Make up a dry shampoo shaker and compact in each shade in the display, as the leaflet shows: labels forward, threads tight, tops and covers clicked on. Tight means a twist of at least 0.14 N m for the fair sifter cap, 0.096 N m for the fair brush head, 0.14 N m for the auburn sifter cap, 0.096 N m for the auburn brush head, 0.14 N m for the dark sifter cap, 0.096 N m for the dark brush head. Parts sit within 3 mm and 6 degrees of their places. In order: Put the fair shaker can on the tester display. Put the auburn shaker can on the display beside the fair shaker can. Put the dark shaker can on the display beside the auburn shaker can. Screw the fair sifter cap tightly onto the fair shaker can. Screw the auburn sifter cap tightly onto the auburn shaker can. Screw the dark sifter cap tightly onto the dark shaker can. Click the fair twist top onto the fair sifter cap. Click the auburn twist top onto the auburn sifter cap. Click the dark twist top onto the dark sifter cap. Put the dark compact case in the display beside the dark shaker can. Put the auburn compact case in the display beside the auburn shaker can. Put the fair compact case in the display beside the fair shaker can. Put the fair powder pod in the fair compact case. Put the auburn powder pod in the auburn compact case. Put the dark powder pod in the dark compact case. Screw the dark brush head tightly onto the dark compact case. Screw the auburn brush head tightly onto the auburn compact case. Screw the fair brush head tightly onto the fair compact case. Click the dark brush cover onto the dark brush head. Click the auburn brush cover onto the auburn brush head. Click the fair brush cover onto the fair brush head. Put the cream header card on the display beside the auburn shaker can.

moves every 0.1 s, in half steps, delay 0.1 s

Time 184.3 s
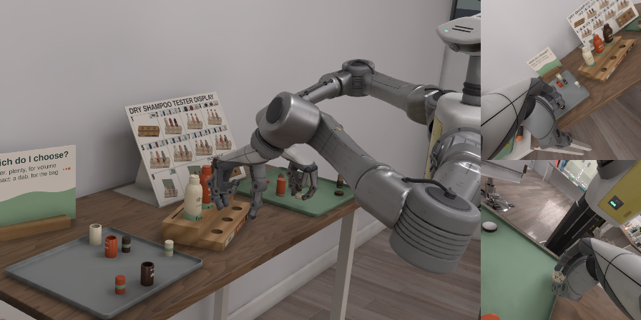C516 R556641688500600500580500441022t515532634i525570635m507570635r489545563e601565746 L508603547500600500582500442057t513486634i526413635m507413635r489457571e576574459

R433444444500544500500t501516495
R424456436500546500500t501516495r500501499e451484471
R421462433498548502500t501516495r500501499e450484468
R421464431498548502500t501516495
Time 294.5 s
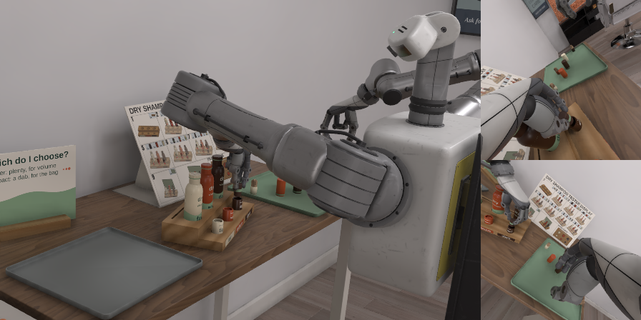C516 R581604692500600500417500556037t514524634i526577636m507578636r489544571e681530643 L511632666501600502461502408011t516463634i527434635m506436635r488453560e483556559

L503520497t499489497e507512508
L503520497t499489497
L501518496t499489497
Lt499489497
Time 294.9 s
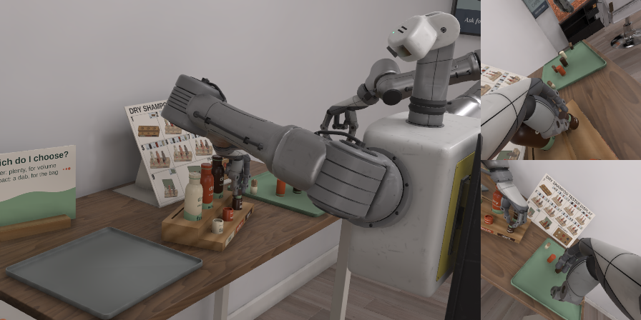C516 R581604692500600500417500556037t514524634i526577636m507578636r489544571e681530643 L511637666501600502461502408011t516463634i527434635m506436635r488453560e484558560

Lt499489497
Lt499489496
Lt499489496
Lt499489496
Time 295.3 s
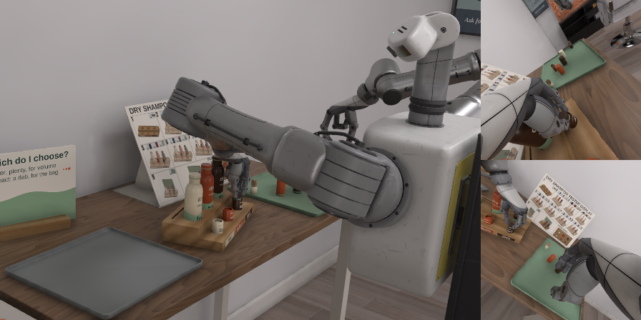C516 R581604692500600500417500556037t514524634i526577636m507578636r489544571e681530643 L511638665502600502461502408011t516463634i527434635m506436635r488453560e484559560

Lt499489497
Lt499494499i499504499m500502499
Lt500500501i500501500m500501500
Lt500501500i500499500m500499500
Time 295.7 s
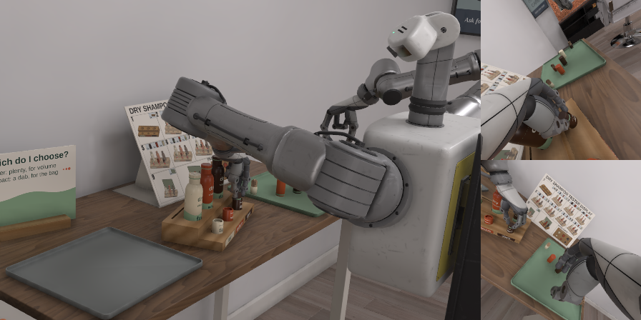C516 R581604692500600500417500556037t514524634i526577636m507578636r489544571e681530643 L511638665501600502461502408011t516463634i527434635m506436635r488453560e484559560

Li500499500m500499500
Lt500500499i500498500m500498500
Lt500501499
Lt499505500i500495500m500494500
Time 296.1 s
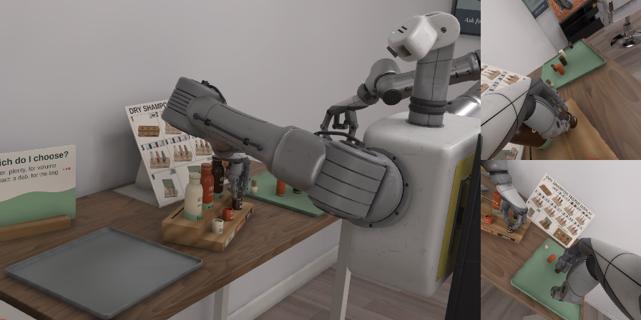C516 R581604692500600500417500556037t514524634i526577636m507578636r489544571e681530643 L511638665501600502461502408015t516465634i527432636m506435635r488453560e484559560

Lt499507500i499493500m500492500r500502505
L500490498i499495500r500501505
L500476498r501501506
L501454496t500502500m501499500r501501506
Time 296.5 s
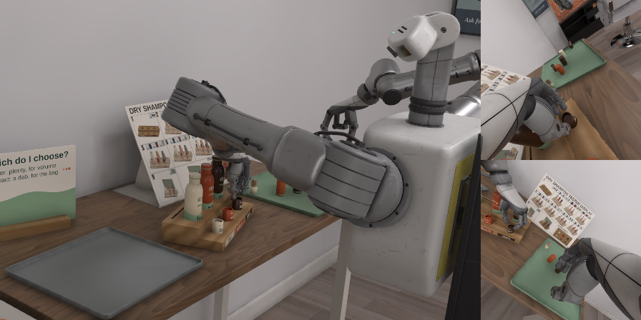C516 R581604692500600500417500556037t514524634i526577636m507578636r489544571e681530643 L511638666502600502461502408028t515471634i526426636m506427635r488455564e484558560

L503432495
L503418497r500502504e505456495
L501414496r500501502
L501424496
